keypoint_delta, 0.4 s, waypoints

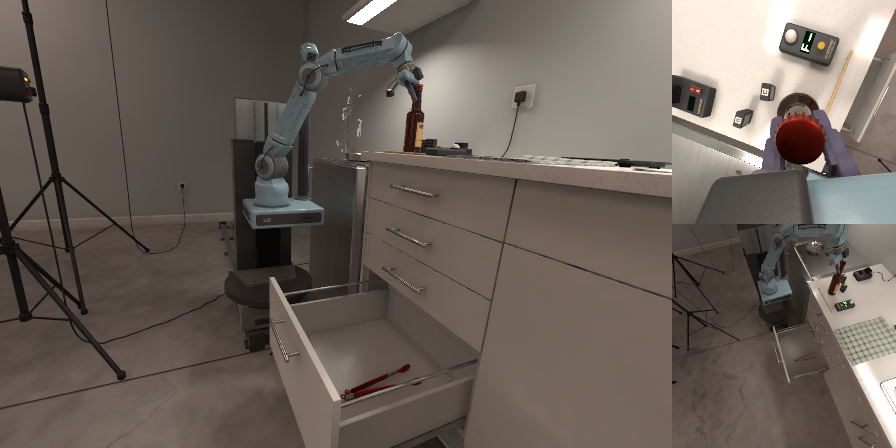R 277 -173 1120, 40 87 -28, -59 1 -81, 30. Camera 738, 1 25 97, 100 -5 0

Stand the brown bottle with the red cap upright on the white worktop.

R499500500515500518489500482
